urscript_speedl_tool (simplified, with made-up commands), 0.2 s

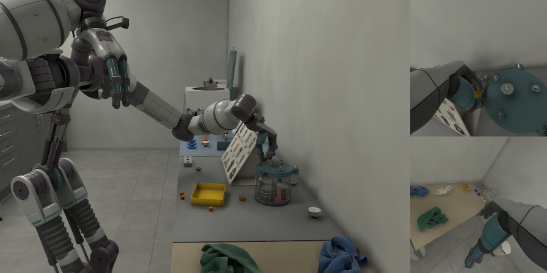R -229 119 901, 0 100 1, 51 1 -86, 119, tips 21 -14 152, 30 130 154, 6 130 155. L 265 449 1490, 0 100 -1, -79 0 -62, 19, tips 22 -40 152, 33 -78 154, 9 -80 154. Base. Camera 1417, 0 24 97, 100 -1 0

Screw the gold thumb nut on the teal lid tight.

right: speedl(in_tool([0.000, 0.000, 0.000, 0.00, 0.00, 0.00]), a=5)
right: rq_move(0)
right: set_thumb([0.000, 0.000, 0.000])
right: set_index([0.000, 0.000, 0.000])
right: set_middle([0.000, 0.000, 0.000])
left: speedl(in_tool([-0.003, -0.003, 0.001, 0.01, -0.02, 1.87]), a=5)
left: rq_move(249)
left: set_thumb([0.001, -0.006, 0.001])
left: set_index([0.000, 0.000, 0.000])
left: set_middle([-0.005, 0.002, 0.000])
set_base([0.000, 0.000, 0.00])
